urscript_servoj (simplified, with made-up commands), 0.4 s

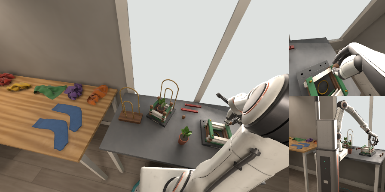R joints 39 9 124 -57 24 66, 461 -379 140, 0 1 -100, 39 -92 -1, 15, tips 22 51 176, 34 84 178, 9 90 178, -14 60 80, -31 60 72. Torso joints 502. Base. Camera 23 159 792, 71 3 -70, 4 -100 0
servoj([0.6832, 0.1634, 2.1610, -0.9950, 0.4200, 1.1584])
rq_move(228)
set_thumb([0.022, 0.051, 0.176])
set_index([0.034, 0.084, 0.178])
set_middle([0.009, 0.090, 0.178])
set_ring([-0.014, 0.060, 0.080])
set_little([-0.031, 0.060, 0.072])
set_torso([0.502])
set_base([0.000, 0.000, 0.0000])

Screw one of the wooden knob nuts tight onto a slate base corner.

servoj([0.5532, 0.2714, 2.0135, -1.1307, 0.9289, 1.5488])
rq_move(255)
set_thumb([0.024, 0.073, 0.168])
set_index([0.031, 0.071, 0.173])
set_middle([0.008, 0.077, 0.173])
set_ring([-0.014, 0.060, 0.079])
set_base([0.000, 0.000, -0.0001])
